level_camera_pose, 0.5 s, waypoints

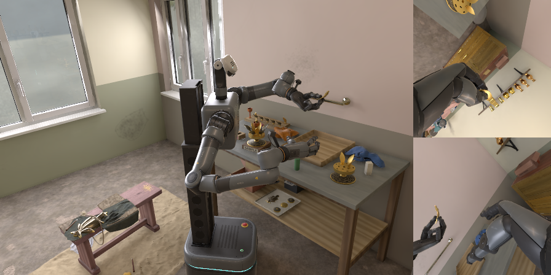R 363 568 1189, 38 6 92, 93 2 -38, 96, tips 17 -10 123, 28 100 125, 6 105 125, -18 104 121. L 485 449 1365, 46 -43 -78, -35 -89 29, 0, tips 17 -41 123, 24 -57 124, 6 -54 124, -14 -43 56. Base. Camera 933, -3 41 91, 100 7 0
R591642547538506592593502462096t500500500i500500500m500500500r500500500 L621612591546457422465411529000t500500500i500500500m500500500r500500500 B500500500

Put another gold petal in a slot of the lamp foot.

R591642548538506592592501462096t500499499i501504499 L611625579519481404435424502000t503475489i499514494m500512493
